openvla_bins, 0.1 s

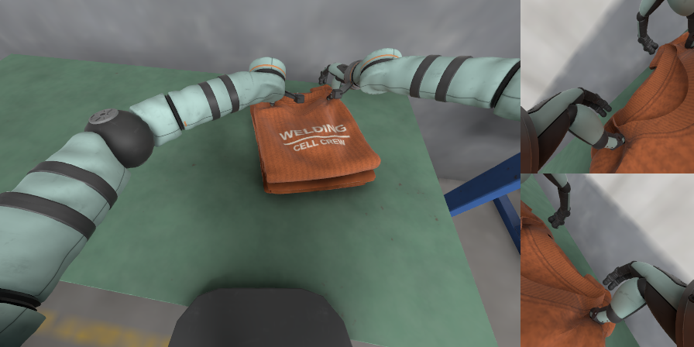R 204 -262 615, -9 24 97, -26 -94 21, 45, tips 12 11 104, 18 68 105, 3 68 105. L 39 -241 604, 3 24 97, -8 97 -24, 43, tips 13 -12 104, 18 -68 105, 3 -68 105. Base. Head 0 45. Camera 470, 0 -53 -85

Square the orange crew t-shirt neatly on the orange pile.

128 128 127 136 124 125 148 128 127 128 128 128 128 128 128 128 129 129 127 129 132 134 126 128 128 128 128 128 128 128 128 128 128 128 128 128 128
